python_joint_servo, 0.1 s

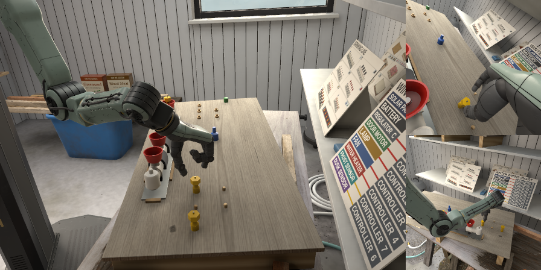R joints 52 23 83 34 -90 -62, 521 -370 806, 0 1 -100, 96 26 1, 28, tips 19 24 148, 20 88 150, 8 53 89, -14 48 79. Torso joints 619. Base. Camera 396 -1098 1264, 19 88 -44, 97 -24 -7
arm.servo_j([0.913, 0.407, 1.447, 0.599, -1.577, -1.086])
arm.gripper.move(0.028)
arm.move_thumb(0.019, 0.024, 0.148)
arm.move_index(0.020, 0.088, 0.150)
arm.move_middle(0.008, 0.053, 0.089)
arm.move_ring(-0.014, 0.048, 0.079)
torso.move(0.619)
base.move(0.000, 0.000, 0.000)

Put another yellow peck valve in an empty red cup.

arm.servo_j([0.912, 0.405, 1.442, 0.595, -1.561, -1.096])
arm.move_index(0.020, 0.087, 0.150)
arm.move_middle(0.007, 0.053, 0.089)
